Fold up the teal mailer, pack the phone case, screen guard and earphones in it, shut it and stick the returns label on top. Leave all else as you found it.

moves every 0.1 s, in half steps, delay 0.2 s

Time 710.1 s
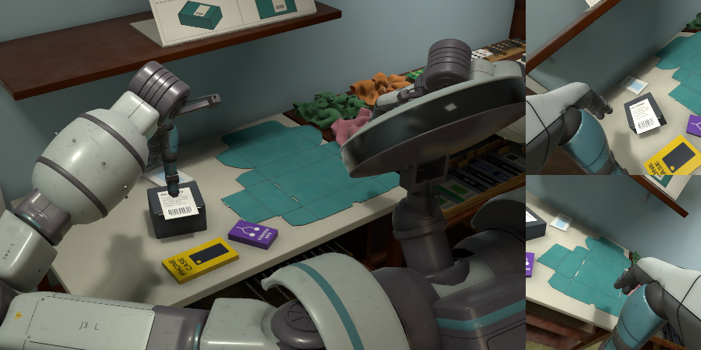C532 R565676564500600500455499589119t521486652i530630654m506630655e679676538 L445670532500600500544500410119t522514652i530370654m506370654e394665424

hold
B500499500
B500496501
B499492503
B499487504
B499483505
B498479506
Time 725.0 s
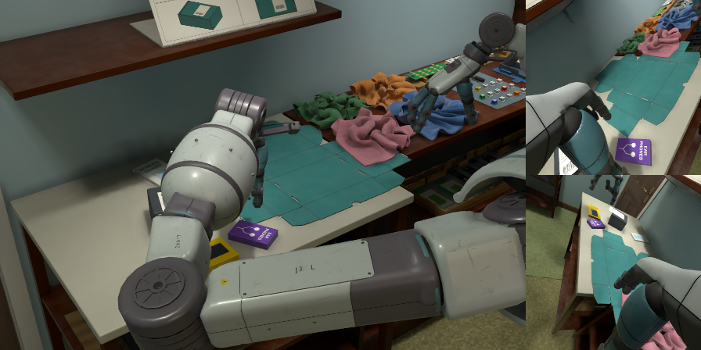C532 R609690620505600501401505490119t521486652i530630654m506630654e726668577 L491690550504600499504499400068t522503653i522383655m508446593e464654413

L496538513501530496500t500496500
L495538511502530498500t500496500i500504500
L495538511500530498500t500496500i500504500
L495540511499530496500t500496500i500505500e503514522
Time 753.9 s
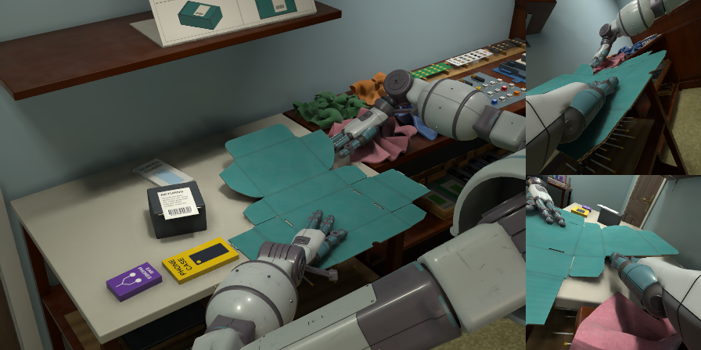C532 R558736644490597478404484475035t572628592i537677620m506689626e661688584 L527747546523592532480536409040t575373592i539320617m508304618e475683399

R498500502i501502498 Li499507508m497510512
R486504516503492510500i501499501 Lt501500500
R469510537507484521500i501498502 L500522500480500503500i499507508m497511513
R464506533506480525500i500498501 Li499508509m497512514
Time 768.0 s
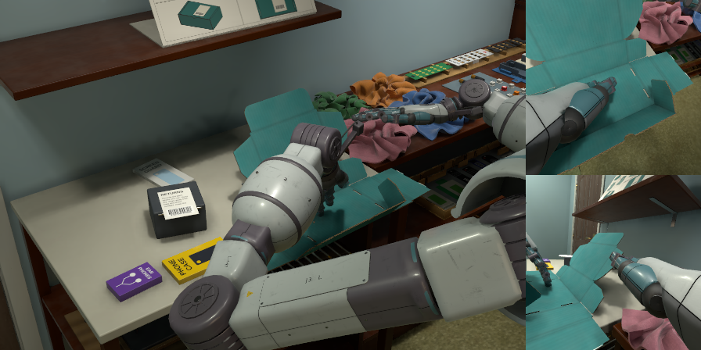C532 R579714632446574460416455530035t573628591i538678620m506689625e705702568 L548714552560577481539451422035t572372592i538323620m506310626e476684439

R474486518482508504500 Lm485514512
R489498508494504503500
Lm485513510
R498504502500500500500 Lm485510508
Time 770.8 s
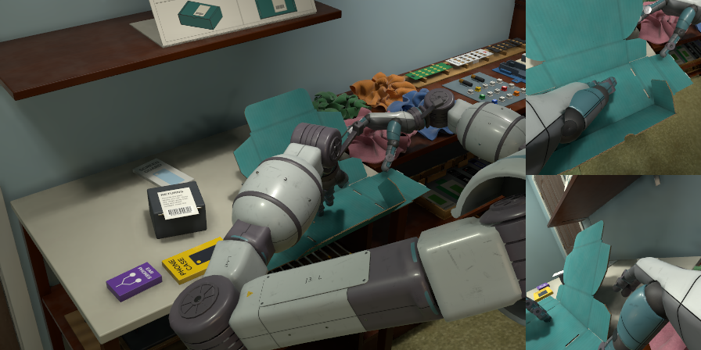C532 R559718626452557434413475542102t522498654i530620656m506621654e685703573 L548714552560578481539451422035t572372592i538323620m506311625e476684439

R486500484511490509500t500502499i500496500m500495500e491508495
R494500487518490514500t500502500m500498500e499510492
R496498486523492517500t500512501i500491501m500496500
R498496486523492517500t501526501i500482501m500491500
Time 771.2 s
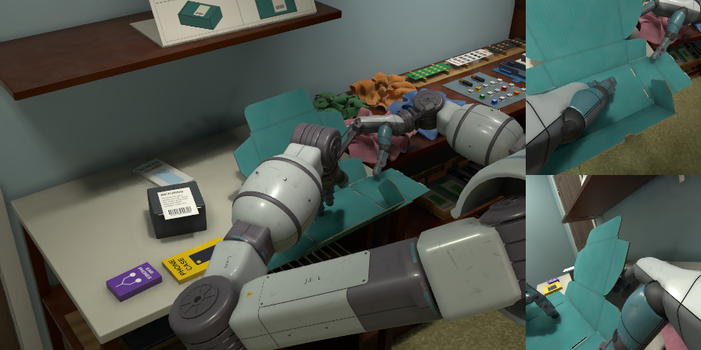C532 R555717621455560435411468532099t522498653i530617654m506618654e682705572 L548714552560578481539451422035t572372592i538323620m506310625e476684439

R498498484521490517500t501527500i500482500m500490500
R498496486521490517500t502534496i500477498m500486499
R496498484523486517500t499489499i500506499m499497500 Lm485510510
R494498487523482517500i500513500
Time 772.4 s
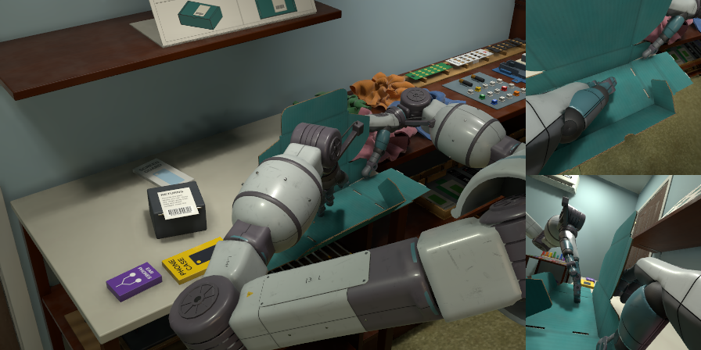C532 R552715615454572448430434472076t522510653i530609654m506606654e665704573 L548714552560578481539451422035t572372592i538323620m506311626e476684439

R466500515516480510500t499497500i500501500m500503500
R453500513509488505500t498497500 Lm485511508
R442502506t498497500i500502501 Lm485510507
R439500494t497496500i500502501m500503500e458482504
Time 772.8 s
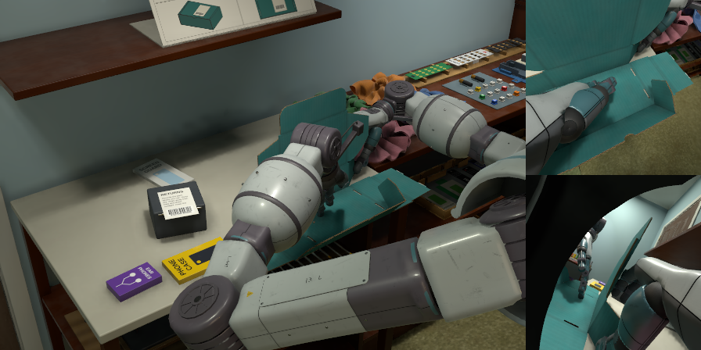C532 R547715618455574449443433453079t523508653i530609654m506607654e651697577 L548714552560578481539451422035t572372592i538323620m506311626e476684439

R455500494i500501500e476488501 Lm485511509
R491498509t497497500i500502500m500504500
R524496525t497497500i500503500m500503500
R545498530t499498500m500503500
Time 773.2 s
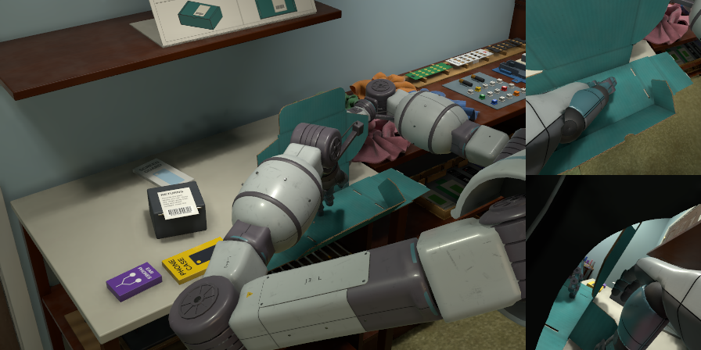C532 R537714617456574449443434452088t522502653i530611655m506610654e645694578 L548714552560578481539451422035t572372592i538323620m506311625e476684439

R554496529500502500500t501500500i500502500m500502500
R560494526498506500500
R567492529496514499500m501500500 Lm485511510
R572490539492524499500t500501500i500499500m501500500e590522494
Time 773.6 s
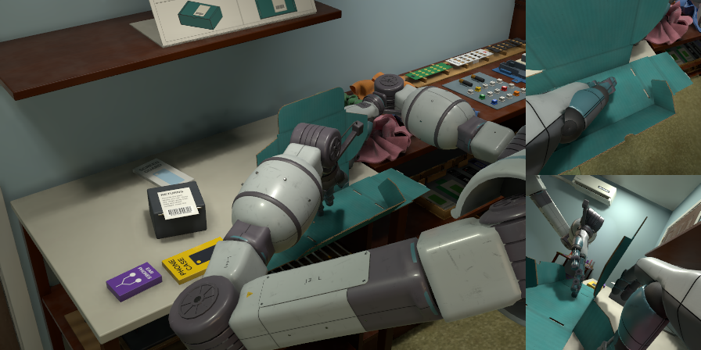C532 R547712623455574450442433452092t521501653i530614655m506614654e653694579 L548714552560578481539451422035t572372592i538323620m506311625e476684439

R574490542490534499500t500502500m500499500e603526488
R576490540492538499500t500505500i500498500 Lm485511511
R573488528494536497500t500501500i500501500 Lm485511511
R563488503498534488500i500499500
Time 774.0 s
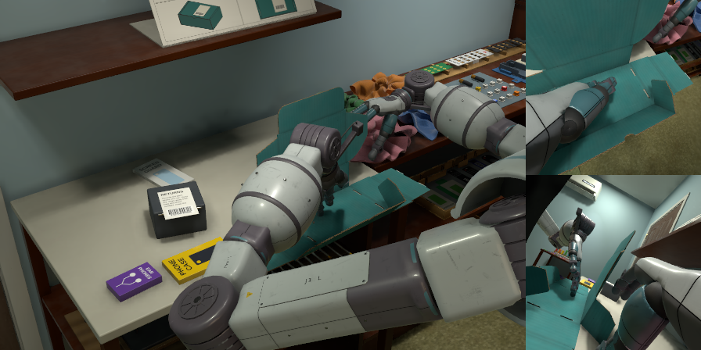C532 R563709630447572456434432469090t521503653i530613655m506613654e674699577 L548714552560578481539451422035t572372592i538323620m506311625e476684439

R552486479503530481500i500500499 Lm485510509
R543484460509526477500i500499500
R536484451511524474500t500499500i500501500m500501500e616474480 Lm485509508
R533484447510524472500
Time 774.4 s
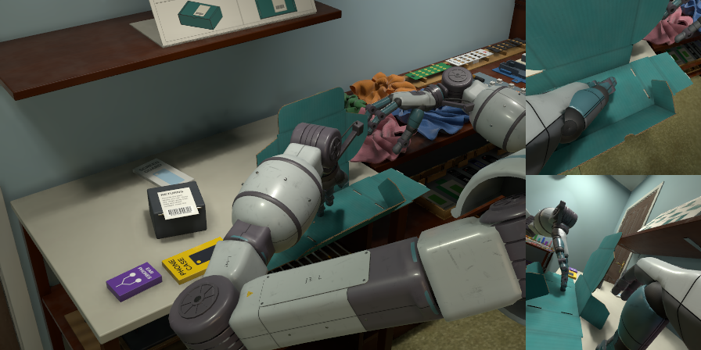C532 R575706631445577468423438484089t521504653i530612655m506613654e693702572 L548714552560578481539451422035t572372592i538323620m506311626e476684439

R533486445508524473500t500498500i500501500
R529486444509522475500i500501500m500501500
R518488441511522474500t500497500i500503500m500502500 Lm484509508
R497490434511524474500m500503500
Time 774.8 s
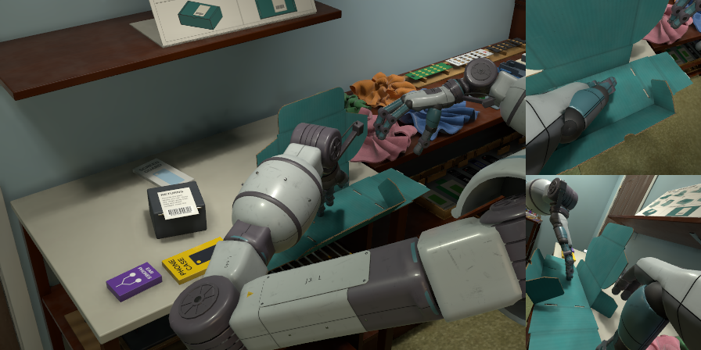C532 R585702618459590486409459498091t521502653i530613655m506614654e721691568 L548714552560577481539451422035t572372592i538323620m506310626e476684439

R475494423509526477500
R458498413509528479500t500496500i500503500m500504500
R450502414510526483500t500497500m500502500 Lm485510509
R451506422509524489500t501495500i500505500m500505500 Lm485510508
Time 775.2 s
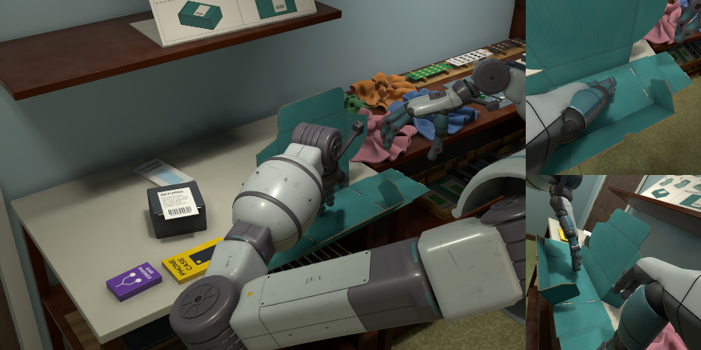C532 R584700602476597500404476513096t521500653i530616655m506616654e725685569 L548714552560577481539451422035t572372592i538323620m506310625e476684439

R461510435508520497500t501498500i500502500m500502500
R472518445505516507500t500496500i500504500m500505500 Lm484509507
R480522456504512516500t500498500i500502500m500502500 Lm485509508
R487526463505510522500t500495500i500505500m500505500
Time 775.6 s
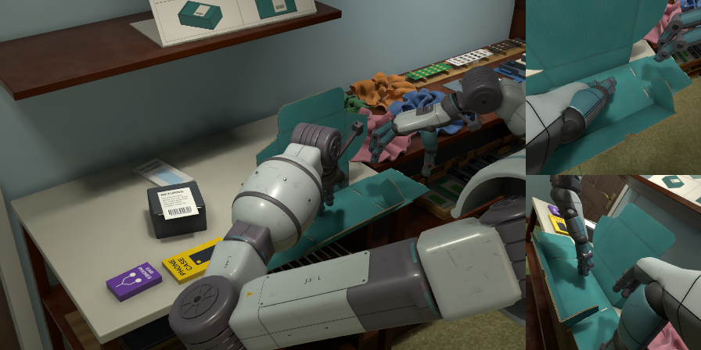C532 R576701586482598510406480528105t522495653i530621655m506621654e718692569 L548714552560577481539451422035t572372592i538323620m506311626e476684439

R489528467503510524500t500498500i500502500m500502500 Lm485509508
R489530467503508524500t500496499i500504499m500505500
R488526471503506520500t500496499i500504499m500506500
R492516487
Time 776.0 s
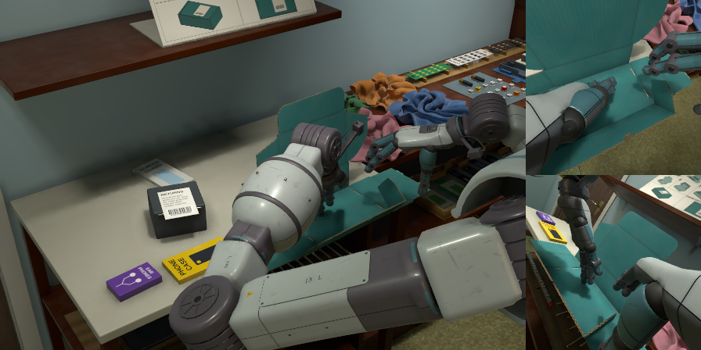C532 R573706578468594514413465535114t521491653i530625655m506625655e723702559 L548714552560577481539451422035t572372592i538323620m506310625e476684439

R496508499 Lm485510509
R496504503500500500500
R498504502
hold
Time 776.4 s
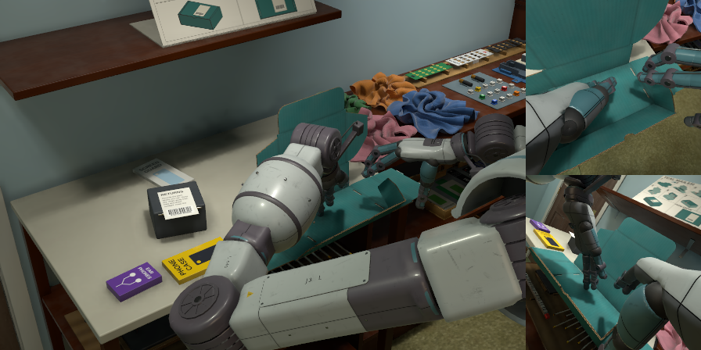C532 R571708575462591516416458536119t521486652i530630654m506630655e724705555 L548714552560577481539451422035t572372592i538323620m506310625e476684439

R495504505500502498500t500502501i500498501m500497500
R484510504497506496500
R476514505495508493500t500504501i500498501
R475514506495508491500t500502501i500498501m501500500
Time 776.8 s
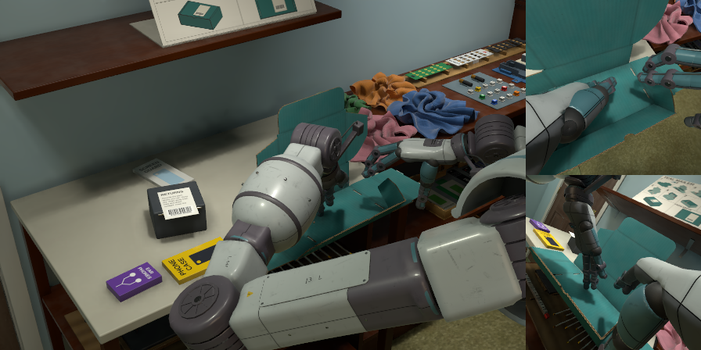C532 R571708575462591517417458536119t521487652i530629654m506630655e723705555 L548714552560577481539451422035t572372592i538323620m506310625e476684439

R476514505497510490500t500509502i500493502m500497500
R476516505497510492500t500502500i500501500m500499500 Lm485510509
R477516507495510493500t500504500i500499500m500496500
R477514507495510491500t500497499i500499499m500495500
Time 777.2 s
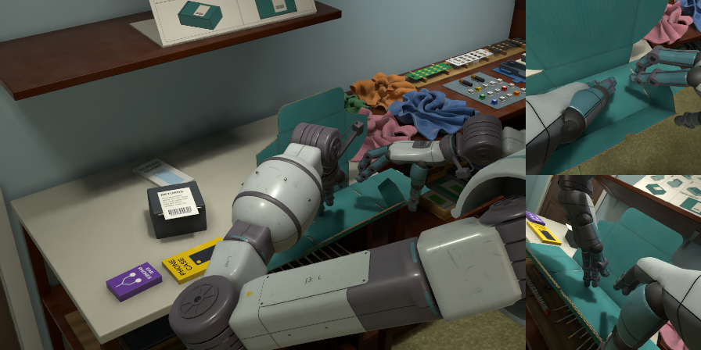C532 R567711575468593516417464543115t521490653i530625655m506627655e714710556 L548714552560578481539451422035t572372592i538323620m506310626e476684439

R475516508495510491500i500494500
R475520508494508489500t500498500i500496499m500495500
R475522509492506485500i500496500m500495500 Lm485510510
R476528515487504478500i500496500m500495500
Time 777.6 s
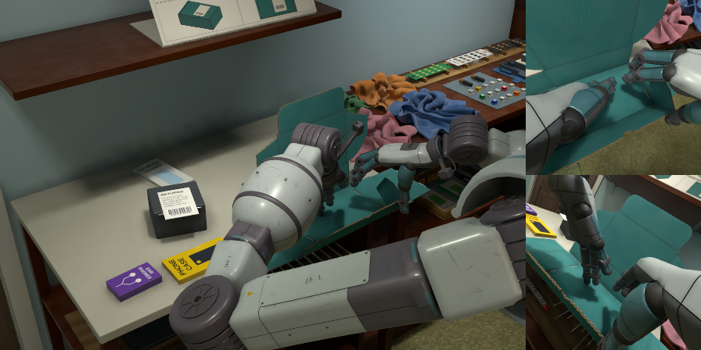C532 R562714576476596514419472551111t521490653i530621655m506622655e702715557 L548714552560578481539451422035t572372592i538323620m506310625e476684439

R480532517482502470500t500503501i500498500m500499500 Lm485511510
R482532517480500469500t500514503i500492501m500497500 Lm485510509
R487532512480500470500t500529504i499484501m500493500
R491534507485500478500t501541503i499475501m500488500 Lm485509508
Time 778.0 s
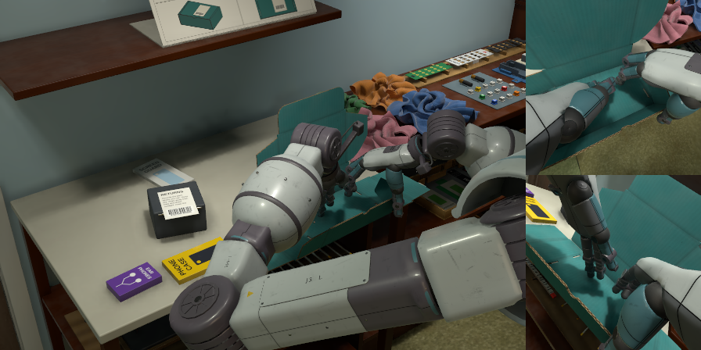C532 R559720578494600504417493555106t521490653i530617655m506617655e688714563 L548714552560577481539451422035t572372592i538323620m506310626e476684439

R495530505492500487500t501533501 L497522496480498489500
R498522502t501525496i500483498m500489499 L496510501485498492500m485509507
Rt501514497i501487498m500495499 L497488505489496495500m485509507
R497522505t500505497i501492498m500498499 L497456505491496495500m489509507
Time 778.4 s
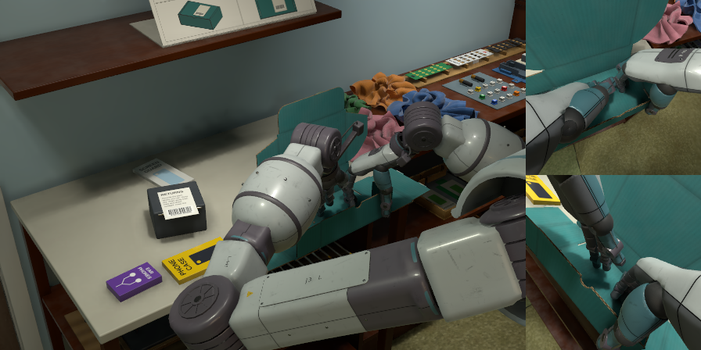C532 R558723579505600496417506555066t522519657i529603656m506606655e683713565 L548714552560578481539451422035t572372592i538323620m505311627e476683440

Rt500498498i501500499m500503500 L496438503m497503502e489466522
Rt499492499i501507501m500506501 L494448499495502497500m507494495
Rt499491499i501509501m500507501 L484474488500508500500m513491492
Rt499501499i501499501m500496501 L466494472506518503500m511492493
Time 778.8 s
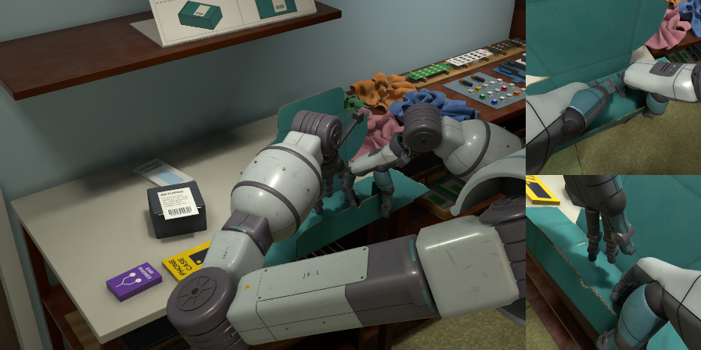C532 R558724579505600496417506555063t522515655i529596654m506602653e683713565 L547706553560577481540450423030t572372592i538323620m492320634e474680442

Rt500503499 L450502458511526507500m508496496
Rt500504499i500499500 L441506452513532508500
Ri500501500 L437506452515534508500
Rt500501500 L435506454515532508500
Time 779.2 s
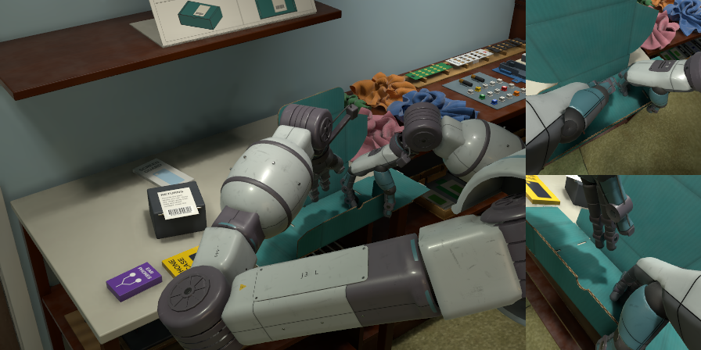C532 R558724579505600496417506555066t522512654i530595654m506602654e683713565 L539703546554581477529456415035t572372592i538323620m505311626e471676431

Ri500503501m500498501 L435508456515532508500
Rt499500500 L434506459515532508500
L432506461516532510500e494474438
L431506465514534510500e494476444
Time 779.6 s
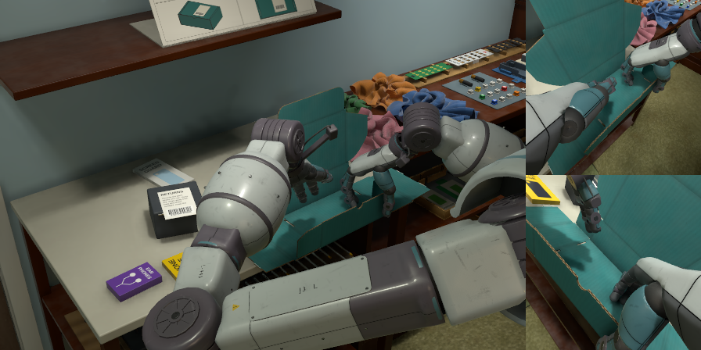C532 R558724579505600496417506555067t522511653i529595654m506602654e683713565 L525704536542587475509469405035t572372592i538323620m506310625e469672415

L427508470513534508500e497480450
L426512474515532508500
L421518481515532508500
L412528490515534506500
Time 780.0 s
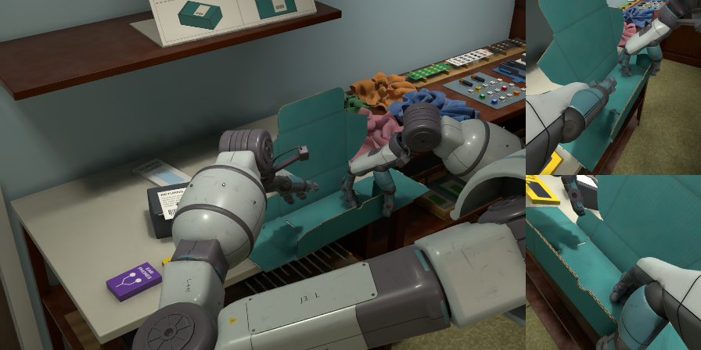C532 R558724579505600496417506555067t521511653i529596654m506602654e683713565 L512705529531592476489478403035t572372592i538323620m506310625e468668406

L405538501513534504500
L402546507513532504500
L401546518515532504500
L405548527515530504500
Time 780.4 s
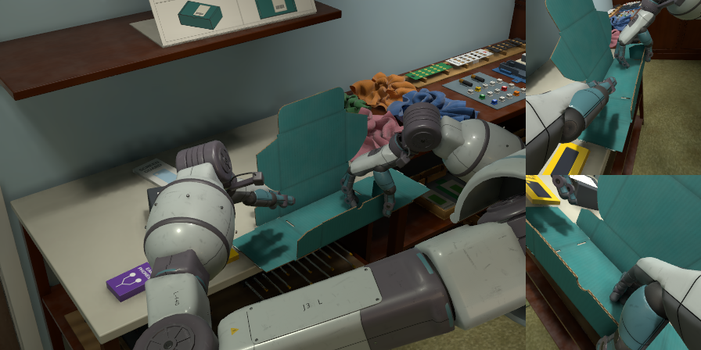C532 R558724579505600496417506555067t521511653i529595654m506602654e683713565 L490712526521596481463490408035t572372592i538323620m506310625e469669402

L413548542513528504500e503524564
L421546559511526505500e504524586
L437542569508524503500e505522598
L461538568506518503500
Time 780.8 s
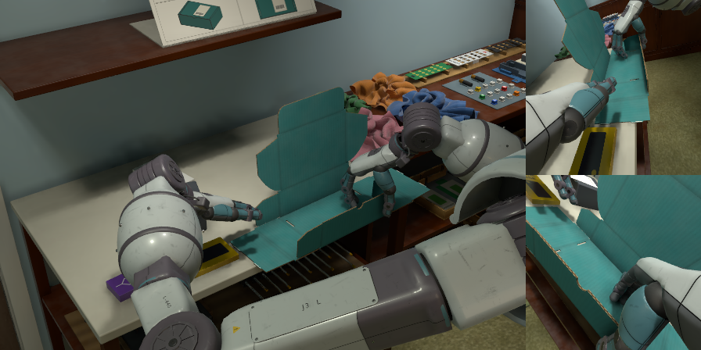C532 R558724579505600497417506555067t521511653i529595654m506602654e683713565 L470722533517598488444499417035t572372592i538323620m506310625e470675415

L490530562505512503500
L524522553
L540514541
L527508522
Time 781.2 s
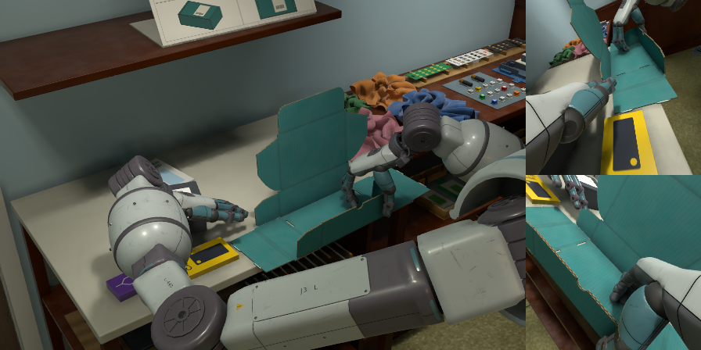C532 R558724579505600496417506555067t521511653i529595654m506602654e683713565 L464729547515598491435503424035t572372592i537323620m506310625e472679431

L507504507
hold
hold
hold
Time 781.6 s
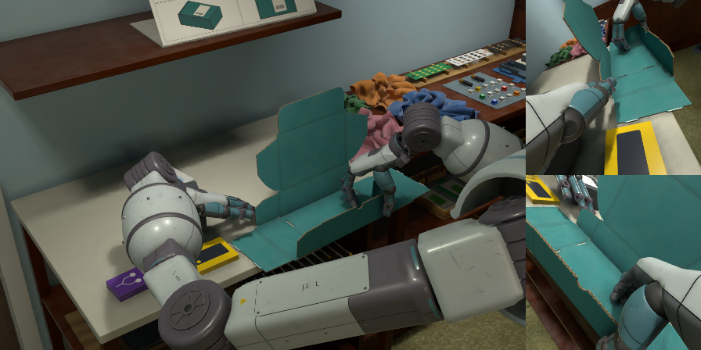C532 R558724579505600496417506555067t521511653i529595654m506602654e682713565 L469730551514599491434502424035t572372592i538323620m506310625e473680433

hold
L499504504
hold
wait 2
L508506497
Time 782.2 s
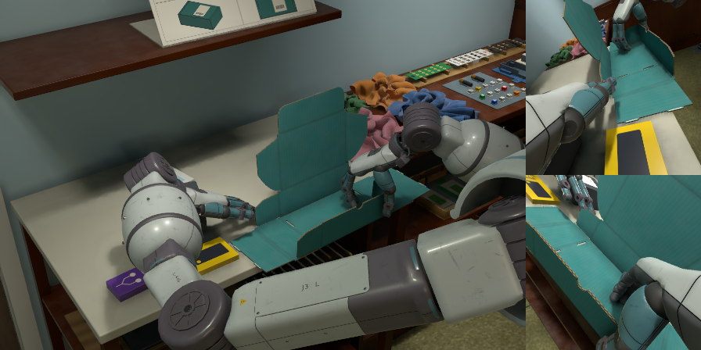C532 R558724579505600496417506555067t521511653i529595654m506602654e682713565 L469730551514599491435502424035t572372592i538323620m506310625e473680433

L519510491
L523508479
L524502466502502500500
L535502463506506501500e496498444
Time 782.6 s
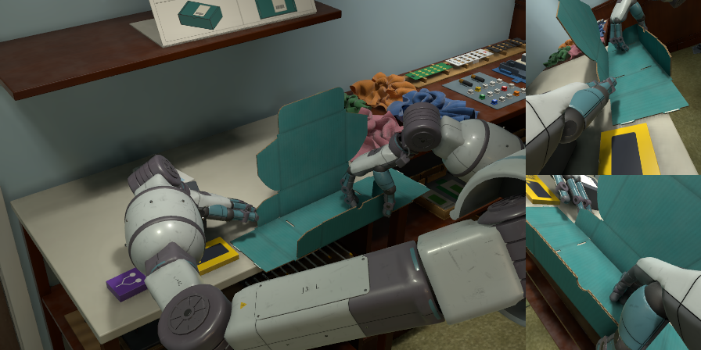C532 R558724579505600496417506555067t521511653i529595654m506602654e683713565 L472731549514599491435502424035t572372592i537323620m506310625e473681429

L548504467512508502500
L557508486517512504500i502500500
L561510506519512503500
L564510523517508504500
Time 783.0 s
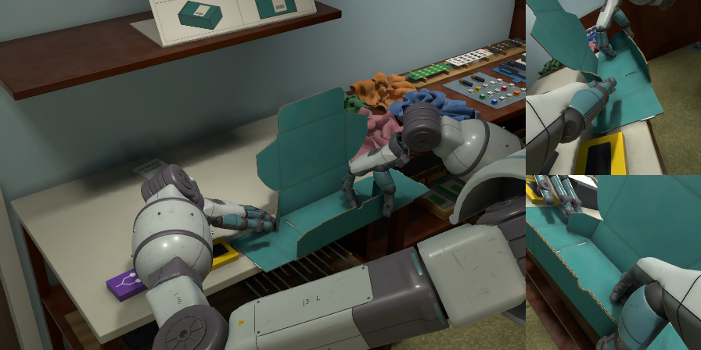C532 R558724579505600496417506555068t521511653i529595654m506602654e683713565 L481732542511599498431506428035t572372592i536323619m506310625e473682418

L563510536515500504500
Rm500498500 L555508551508492503500
L542506555502486500500e506512531
L524502543502490498500e502504526
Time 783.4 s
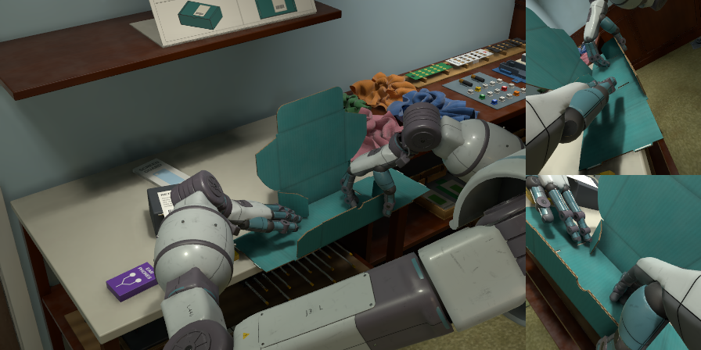C532 R558724579505600496417506555068t521511653i529596654m506602654e683713565 L494734550508599508430511429034t572372592i538323620m507311626e475687418

L509502521502494500500e501502510
L501502504m497498498
L496500488m495498498
L493496452m495498498
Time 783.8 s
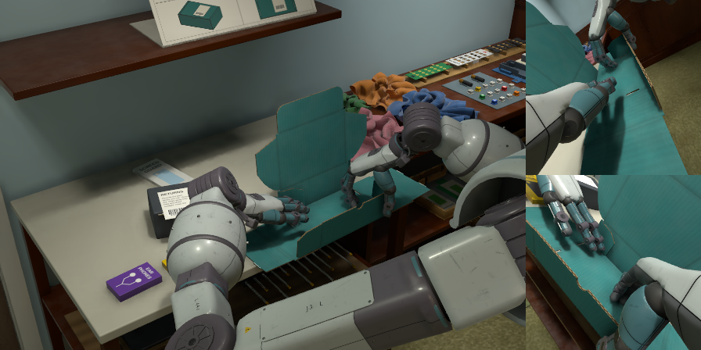C532 R558724579505600496417506555067t521511653i529596654m506601654e683713565 L498734555508599510434512426034t572372592i538323619m510311627e475687421

L489492419498500498500m496499499
L471492419500506498500
L455498438500510498500m500501501
L450502442494506497500i499500500m502501501
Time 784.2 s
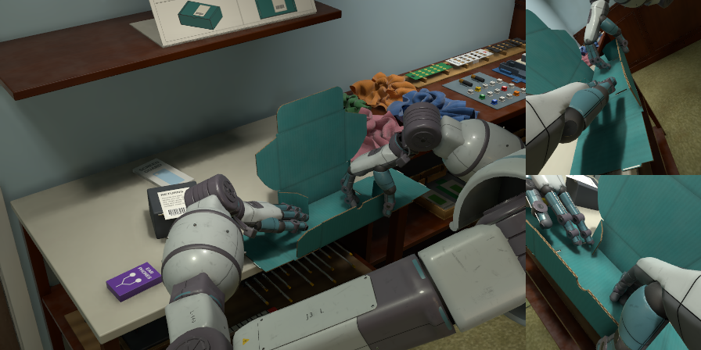C532 R558724579505600496417507555067t521511653i529596654m506600654e683713565 L495732541508599510433512427035t572372592i538323619m504309624e474683408

L453502438489496495500m502501501e491466451
L473496435487482494500
L495492434485472494500
L508492438487468494500
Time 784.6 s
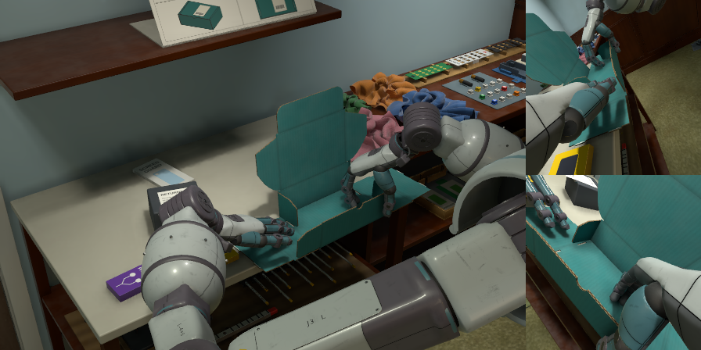C532 R558724579505600496417507555066t521511653i529596654m506600654e683713565 L487731528511599504435510424035t572372592i537323619m506310626e473677397

L510494444489470495500
L516500451494482499500
L522506455502494502500
L534516441509502505500
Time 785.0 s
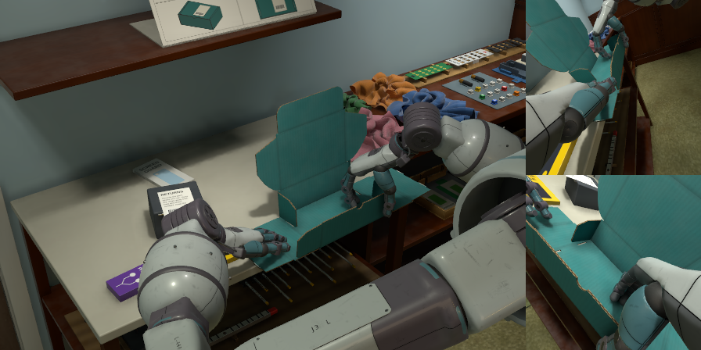C532 R558724579505600496417507555067t521511653i529596654m506600654e683713565 L489730515513599499452505412035t572372592i537323619m506310626e473668383

L545520429515506508500
L549518445515508508500
L549514473511508507500
L542512510505508503500
